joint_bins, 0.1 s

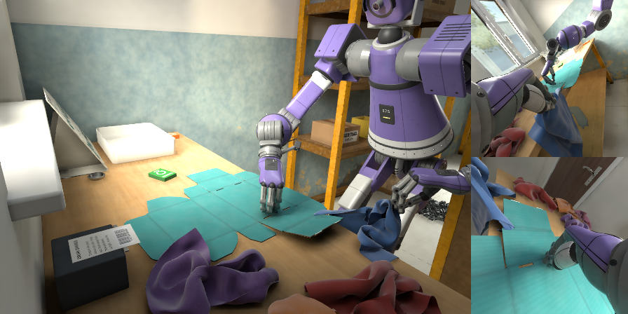R joints 62 18 -44 90 43 -60 -11, 541 15 755, 7 8 -99, 61 79 10, 0, tips 14 55 119, 21 45 123, 4 50 123, -13 51 122. L joints -12 51 22 121 113 -45 -72, 348 249 820, 28 -39 -88, -52 70 -48, 0, tips 14 -44 124, 23 -53 126, 5 -54 125, -12 -47 122. Torso joints 385. Base. Camera 1036 560 1155, -53 -78 -33, -83 55 2

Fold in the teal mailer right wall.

128 128 128 128 128 128 128 0 128 128 128 128 128 128 128 128 128 128 128 128 126 127 131 128 129 126 127 0 128 128 128 128 128 128 128 128 128 128 128 128 128 128 128 128
